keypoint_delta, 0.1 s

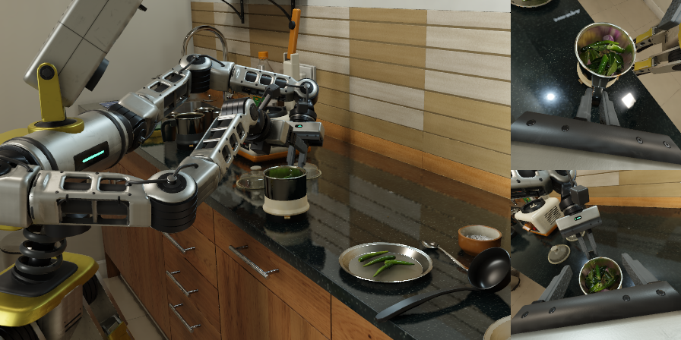R 45 370 1409, 42 53 74, 87 0 -50, 91. L 77 456 1500, -19 81 -56, -95 0 33, 14. Camera 545, -1 29 96, 100 4 0

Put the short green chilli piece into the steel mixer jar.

R486474477484500509517500490 L500500500504500498496500501
